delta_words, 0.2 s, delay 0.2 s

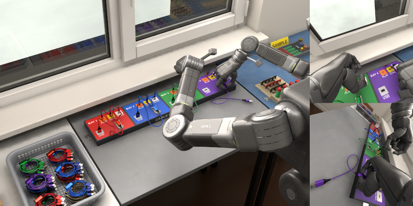R 312 1128 1366, 0 100 0, -92 0 -40, 3, tips 18 33 107, 19 57 108, 7 45 64, -10 42 57, -22 41 52. L 162 1054 1375, 29 90 32, 50 14 -85, 6, tips 17 -32 106, 18 -63 108, 6 -44 74, -10 -40 66, -21 -39 60. Base. Camera 1160, 0 67 75, 100 0 0

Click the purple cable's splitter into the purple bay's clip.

R left 5 up 10 near 2 ccw 1 close 3t499501498i501495497m500500500r500500500l500500501 L right 0 open 1t500500500i500500500m500500499r500500499l500500500
